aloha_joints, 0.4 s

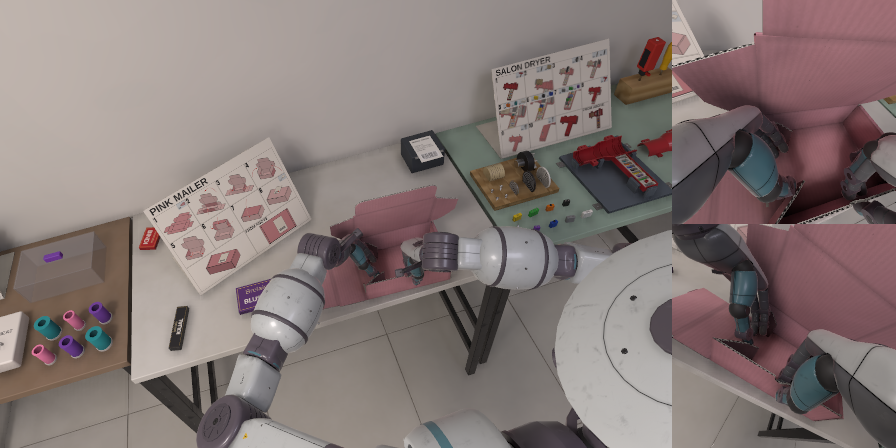R joints 62 30 -66 113 25 -93 72, 628 -9 916, -8 1 -100, 99 -9 -8, 0, tips 21 47 153, 29 64 154, 6 64 154. L joints 61 41 -56 94 68 -60 51, 709 87 909, -31 -52 -79, -94 9 32, 43, tips 21 -27 153, 30 -90 154, 6 -90 155. Torso joints 536. Base. Camera -27 309 2029, 63 -12 -77, -31 -94 -11
[1.058, 0.717, -0.981, 1.638, 1.185, -1.050, 0.883, 0.36, 0.021, -0.027, 0.153, 0.030, -0.090, 0.154, 0.006, -0.090, 0.155, 1.085, 0.528, -1.156, 1.964, 0.444, -1.621, 1.253, 0.00, 0.021, 0.047, 0.153, 0.029, 0.064, 0.154, 0.006, 0.064, 0.154, 0.536, 0.000, 0.000, 0.000]

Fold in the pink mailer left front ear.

[1.016, 0.750, -0.945, 1.668, 1.202, -0.979, 0.852, 0.38, 0.021, -0.026, 0.153, 0.030, -0.091, 0.154, 0.006, -0.090, 0.155, 1.080, 0.526, -1.161, 1.957, 0.442, -1.617, 1.252, 0.00, 0.025, 0.078, 0.139, 0.028, 0.043, 0.144, 0.006, 0.055, 0.149, 0.535, 0.000, 0.000, 0.000]
